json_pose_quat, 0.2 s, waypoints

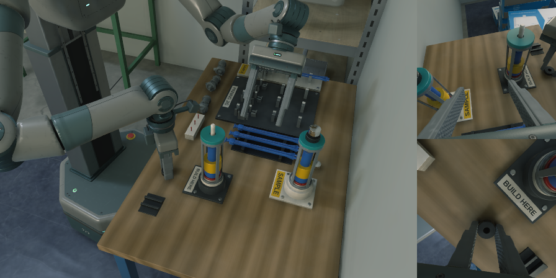R 517 -268 14, 0 0 -100, 74 -67 0, 31. L 715 -122 184, 10 -69 -72, -99 -14 0, 78. Camera 939 -780 787, -35 61 -71, 87 50 1
{"right": {"position": [0.517, -0.268, 0.014], "rotation": [0.001, 0.913, 0.407, 0.000], "gripper": 0.031}, "left": {"position": [0.715, -0.122, 0.184], "rotation": [0.246, 0.699, -0.609, 0.284], "gripper": 0.078}}

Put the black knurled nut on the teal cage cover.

{"right": {"position": [0.519, -0.268, 0.040], "rotation": [0.001, 0.915, 0.404, 0.004], "gripper": 0.026}, "left": {"position": [0.716, -0.123, 0.184]}}
